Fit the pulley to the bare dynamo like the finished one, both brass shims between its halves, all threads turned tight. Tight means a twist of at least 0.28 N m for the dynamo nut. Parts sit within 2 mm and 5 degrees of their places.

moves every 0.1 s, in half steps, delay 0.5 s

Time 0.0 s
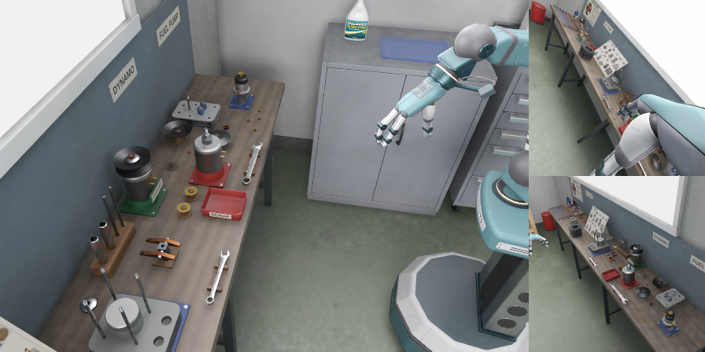C544 R576649437500600499404500472096t515488623i521606624m504606625e683624474

hold
B502500502
B508500506
B516500512
B523500519
B531501525
B538501531
R499500499 B544501535
B550502539
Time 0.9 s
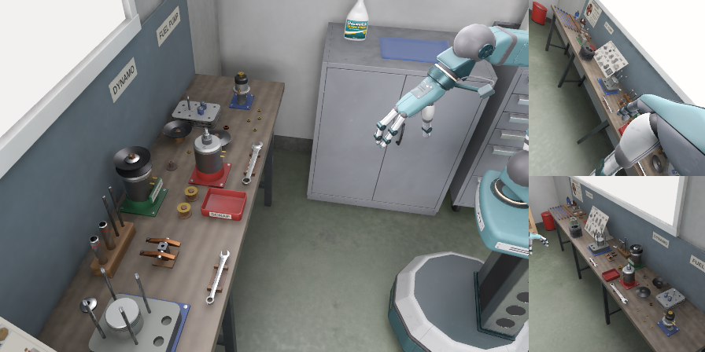C544 R574649436500600499405500470096t515488623i521606624m504606625e680624475

B555502544
B560503547
B564503550
R499502499 B567503552
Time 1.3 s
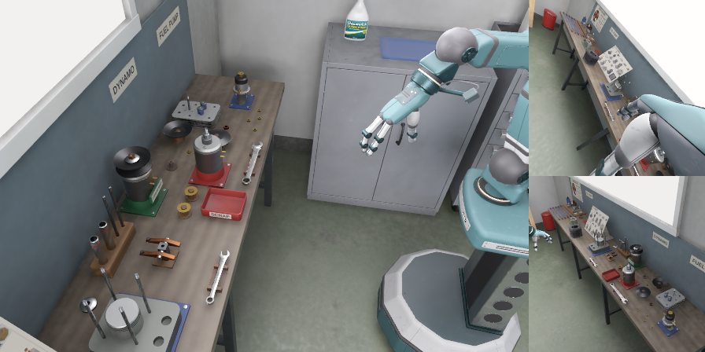C544 R563649428501600499408500462096t515488623i521606624m504606625e665624477

B569503553
B570504556
B570504556
B570504554
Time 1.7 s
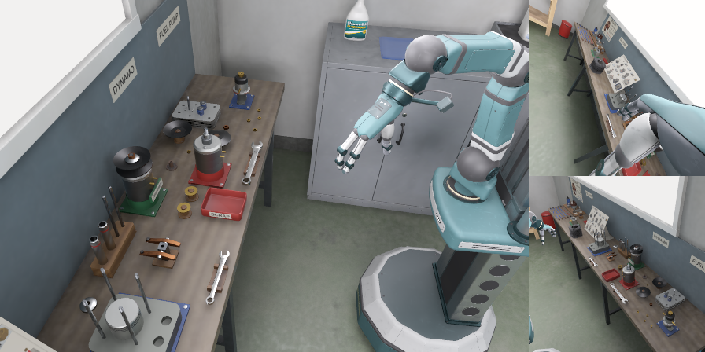C544 R546649413501600499414500448096t515488623i521606624m504606625e640624476

B569504552
B567504551
B563503548
B559503545
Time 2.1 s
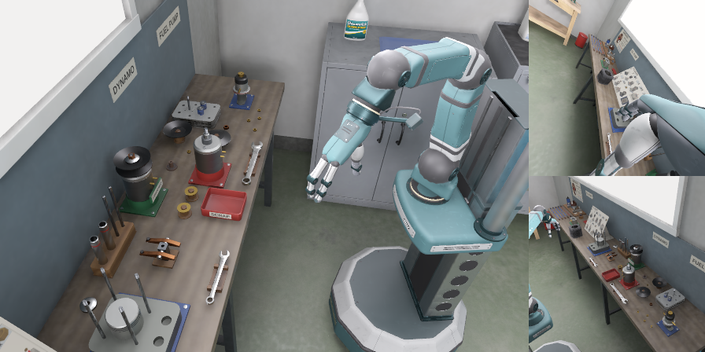C544 R528649393501600499424500435096t515488623i521606624m504606625e610624472

B555503543
B550502539
B544502533
B537502529
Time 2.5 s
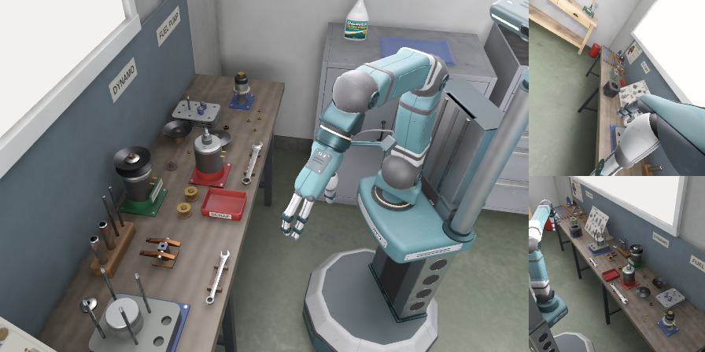C544 R514649372501600500436500423096t515488623i521606624m504606625e583624462

B530501523
B523501516
R499498501 B516501511
R500498503 B508501506
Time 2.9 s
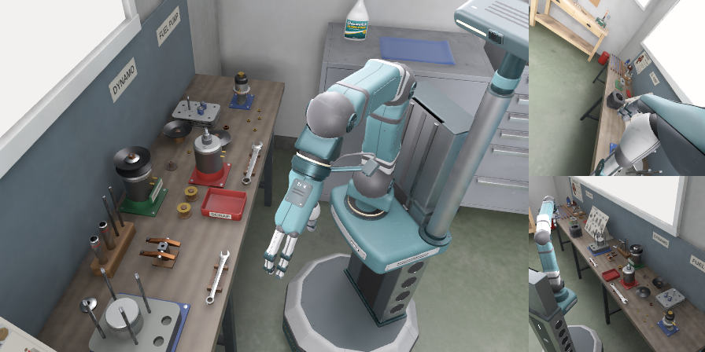C544 R507649354501600500446500416096t515488623i521606624m504606625e564624453

hold
hold
hold
hold
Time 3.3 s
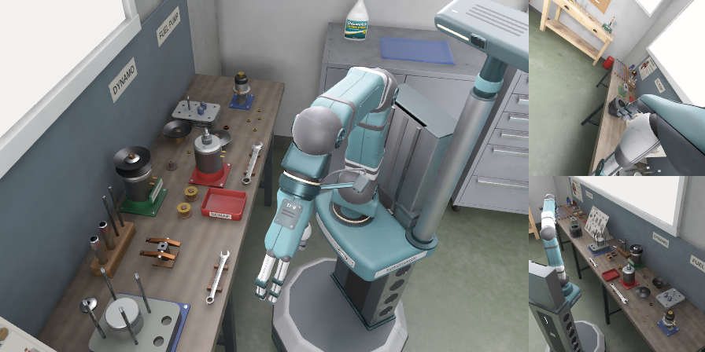C544 R503649346501600500450500413096t515488623i521606624m504606625e555624447

hold
hold
hold
hold
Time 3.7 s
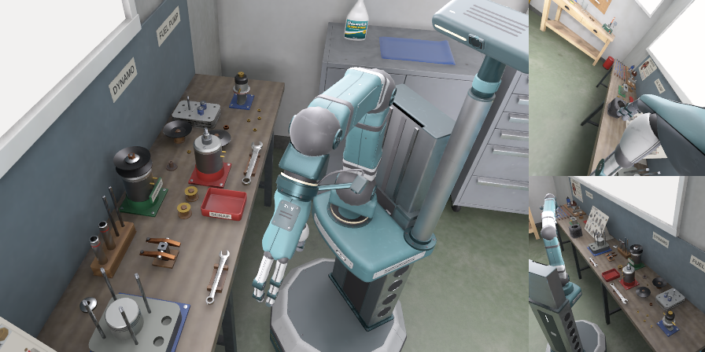C544 R503649346501600500450500413096t515488623i521606624m504606625e555624447

B500500500
Rt500496499i500505498m500502499
Rt498488494i500513493m500509495
Rt501482489i500518489m500513491
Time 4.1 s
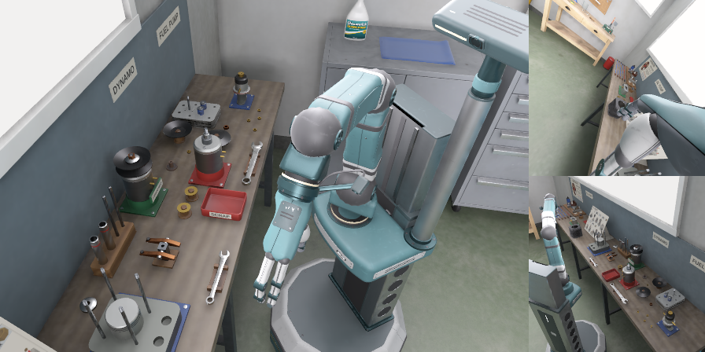C544 R504649346501600500451500413096t515488623i521606624m504606625e555624447

Rt502481486i500517487m500520485
Rt500487489i500515487
Rt500493493i500504494m500510492
Rt497497497i500504495m500504497
Rt500499499
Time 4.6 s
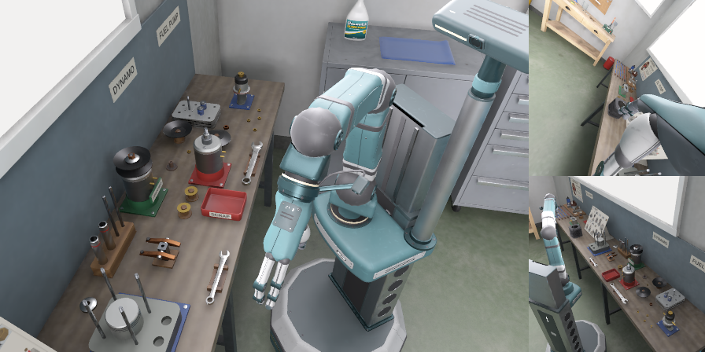C544 R504649346501600500451500413096t514477618i521615620m504614621e555624447

R496500501t500504504i500495504m500496504
R484500507499502501500i500496504
R467500512500504503500t500504504i500495504m500495504
R451500522499508504500t500504503i500496503m500495504
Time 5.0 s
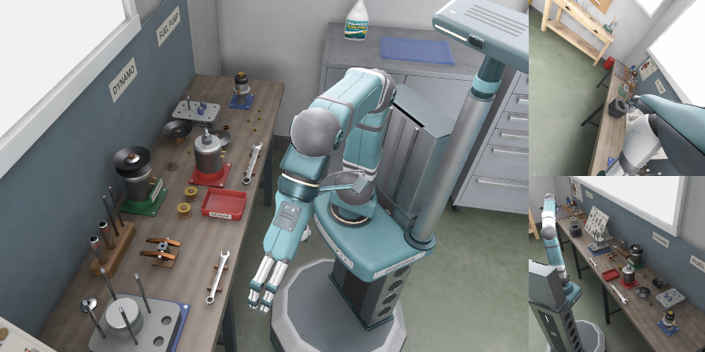C544 R504649346501600500451500413096t515464607i521627609m504630609e555624447

R437502527496510507500
R424504540494512511500t500503502m500497502
R416506551494514514500i500501500m500499500
R413508559494514514500t500502501i500497502m500498501
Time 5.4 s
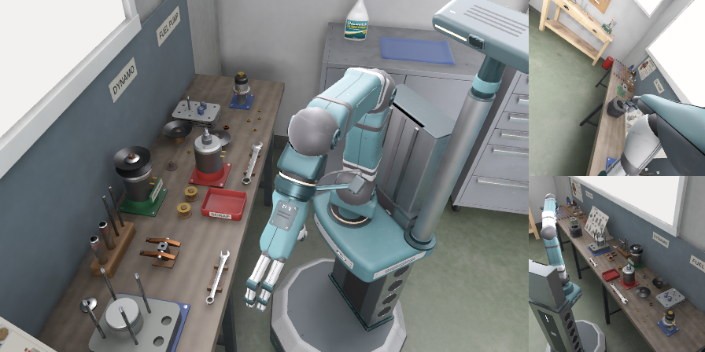C544 R500649347500600499449499414096t515468610i521624612m504626612e554624447

R412510565494516514500i500499500m500500501
R415512571493518515500t500502501i500497501m500499501
R421512576494518517500t501500500i500501499m500501500
R425512581494518517500t500499500
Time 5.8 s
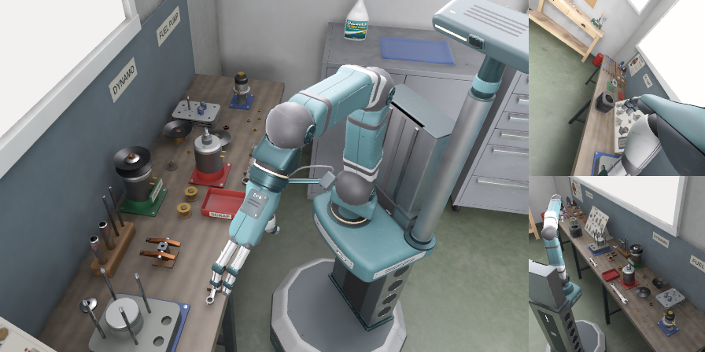C544 R485650355493600496442492419096t515471613i521621614m504622615e554624450

R429512585494518517500
R435512588495520515500i500501500
R439514592495520515500
R442516595498520516500
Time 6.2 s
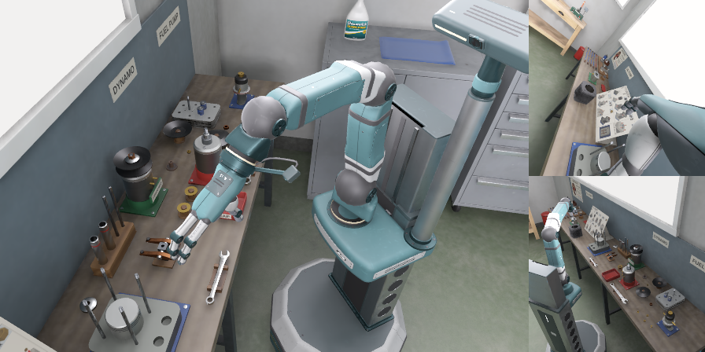C544 R467652369481598492434482427096t515473614i521619615m504621616e557624455

R446514597498520516500
R450514598498520516500
R456516601500520514500
R460516602501520513500
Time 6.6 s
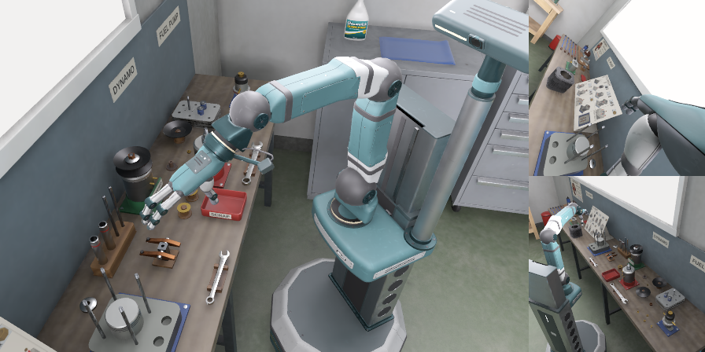C544 R451655389467594492426469440096t515472614i521621614m504622616e562624459

R464516604503522511500
R468516605503522511500
R471516606504522510500
R475516607505522509500
